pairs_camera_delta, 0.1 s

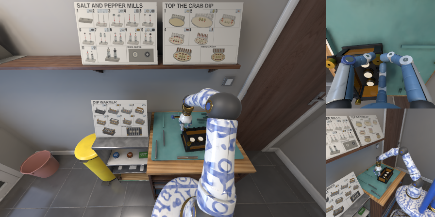R 155 145 820, -1 75 66, 48 -57 66, 17, tips 0 -22 145, 11 1 141, -10 13 144. Base. Camera 754, 0 -76 -65

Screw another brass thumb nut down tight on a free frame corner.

position x=+3 y=+1 z=+0 rotation rx=-0.2 ry=+0.7 rz=+0.2 grip=+2 thumb thumb_x=+0 thumb_y=-1 thumb_z=+0 index index_x=+1 index_y=+1 index_z=+0 middle middle_x=-2 middle_y=+1 middle_z=+0 | base forward=+0 left=+0 turn_left=+0.0
